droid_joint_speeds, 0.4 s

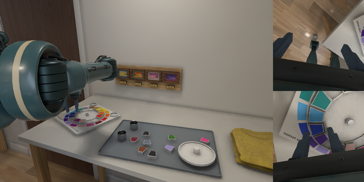R joints 83 22 -95 75 -94 82 55, 534 -100 53, 0 -1 -100, -1 -100 1, 39. L joints 103 35 -93 89 -80 95 -126, 499 161 222, 0 0 -100, 0 -100 0, 110. Torso joints 399. Base. Camera -356 -425 450, 95 -2 -32, -3 -100 -2

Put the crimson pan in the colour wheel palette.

[0.06, 0.66, -0.02, 0.79, -0.02, 0.03, -0.50, 0.64, 0.00, 0.00, 0.00, 0.00, 0.00, 0.00, 0.00, 0.00, 0.000, 0.000, 0.000, 0.000]
